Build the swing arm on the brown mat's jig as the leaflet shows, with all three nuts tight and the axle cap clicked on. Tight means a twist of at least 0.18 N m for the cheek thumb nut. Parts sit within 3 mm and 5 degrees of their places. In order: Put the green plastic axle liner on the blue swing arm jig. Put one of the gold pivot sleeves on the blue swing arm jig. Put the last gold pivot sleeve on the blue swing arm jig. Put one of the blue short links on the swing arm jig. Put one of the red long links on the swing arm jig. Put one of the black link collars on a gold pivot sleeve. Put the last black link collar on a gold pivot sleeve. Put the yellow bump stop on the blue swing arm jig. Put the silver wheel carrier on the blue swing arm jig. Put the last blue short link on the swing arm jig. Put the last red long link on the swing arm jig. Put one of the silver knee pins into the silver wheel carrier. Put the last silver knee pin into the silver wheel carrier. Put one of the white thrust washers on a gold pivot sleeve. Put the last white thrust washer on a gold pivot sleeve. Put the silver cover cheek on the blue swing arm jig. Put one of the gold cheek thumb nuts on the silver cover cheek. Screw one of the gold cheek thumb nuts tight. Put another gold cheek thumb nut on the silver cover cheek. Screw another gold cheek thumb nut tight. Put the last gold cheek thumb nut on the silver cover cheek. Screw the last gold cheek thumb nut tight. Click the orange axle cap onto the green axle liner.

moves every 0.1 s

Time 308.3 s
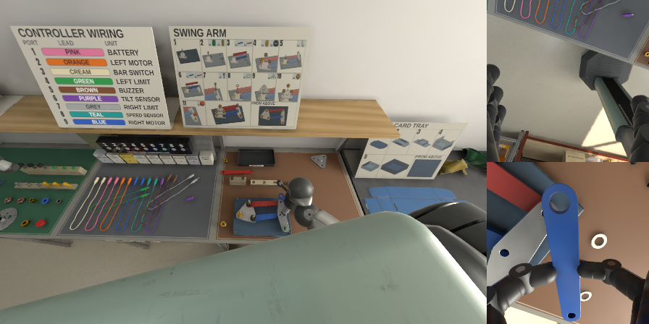C556 R554676313515598512570481568017t500481628i523590639m500516630r477589640e605621244 L379558283500600500597500523126t500576645i523426647m500426647r477426647e388482208 E487556

R486493492497486502500
R479491489495478503500
R472489486494472504500
R467488486494468504500
R464491487494466504500
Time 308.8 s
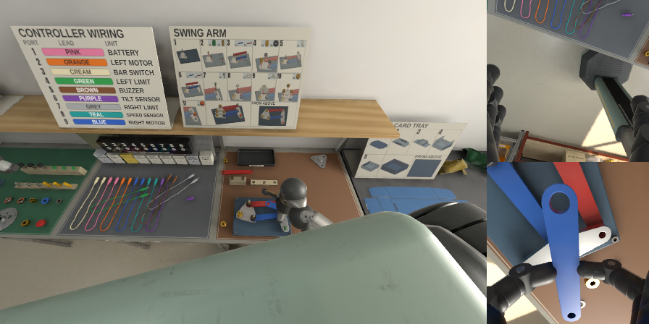C556 R540671307505600507531492595017t500481628i523590639m500516630r477589640e599624242 L379558283500600500597500523126t500576645i523426647m500426647r477426647e388482208 E487556

R466495489495468504500
R471499492496474503500
R478502494497480502500
R486502496499487501500
R492502497500493501500
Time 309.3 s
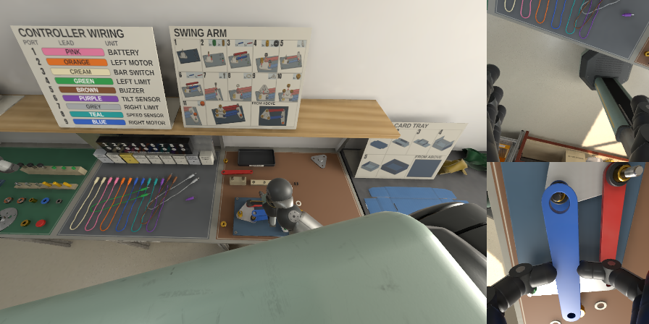C556 R527671304500600502492497600017t500481628i523590640m500516630r477589640e590629242 L379558283500600500597500523126t500576645i523426647m500426647r477426647e388482208 E487556

L502499499
hold
hold
hold
R501502499500500500500
R501505499
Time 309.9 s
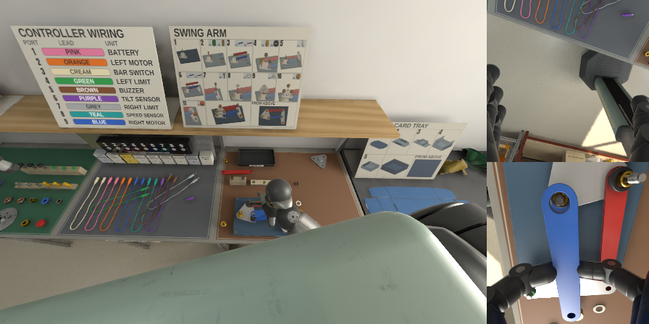C556 R526672303499600502490498600017t500481628i523590640m500516630r477589640e589629241 L379559283500600500597500523126t500576645i523426647m500426647r477426647e388482208 E487556

R501507499
R501509499
R501512499
R501514499
R501512499
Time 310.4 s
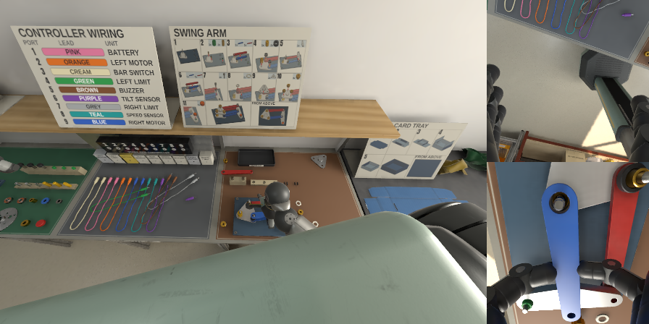C556 R526678303499600502490498600017t500481628i523590639m500516630r477589640e587630238 L379559283500600500597500523126t500576645i523426647m500426647r477426647e388482208 E487556

R501510499
R501508500
R501508500
hold
R501501499
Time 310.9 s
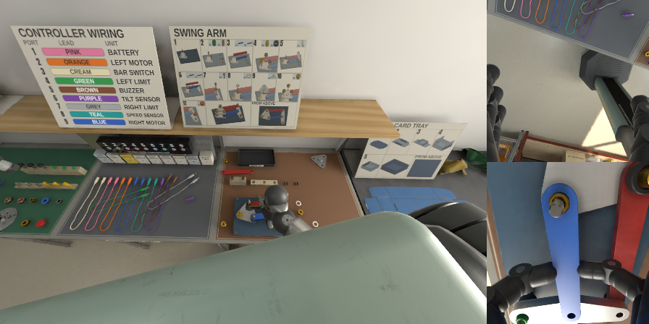C556 R527683303499600502490498600017t500481628i523590640m500516630r477589640e585630236 L379559283500600500597500523126t500576645i523426647m500426647r477426647e388482208 E487556

hold
R501500499500500499500
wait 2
Rt500511494m500481488
Rt500504498m500493497
Rt500499500m500500501
Rm500501500
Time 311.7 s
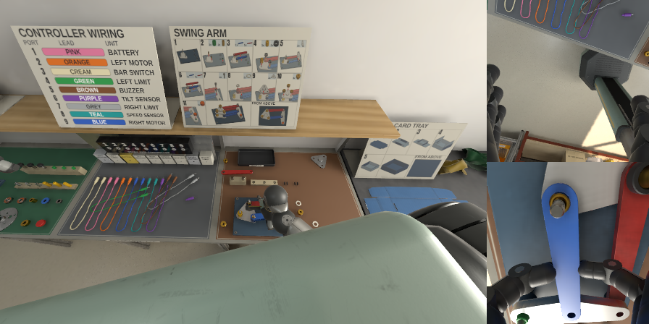C556 R527683303500600502490498600020t500479628i523590640m500517631r477589640e586630237 L379559283500600500597500523126t500576645i523426647m500426647r477426647e388482208 E487556

Rt500499500
Rt500499500m500500499
Rt500497500m500502500
Rt500497500m500503500
Rt500497500
Rt500499500i500504497m500502500r500504497
Rt500500501i500506495r500509493
